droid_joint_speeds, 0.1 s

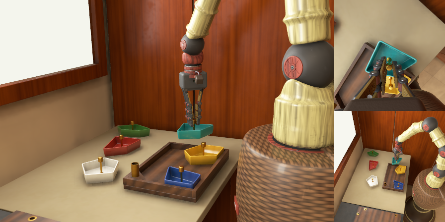R joints 56 8 38 100 -1 34 19, 303 -408 132, -1 -1 -100, -96 -27 1, 14. Torso joints 255. Base. Camera 333 893 517, 5 -96 -26, -100 -5 -3

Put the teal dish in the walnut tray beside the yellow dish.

[-0.32, 0.06, 0.02, -0.03, 0.06, 0.00, 0.56, 1.00, 0.000, 0.000, 0.000, 0.00]
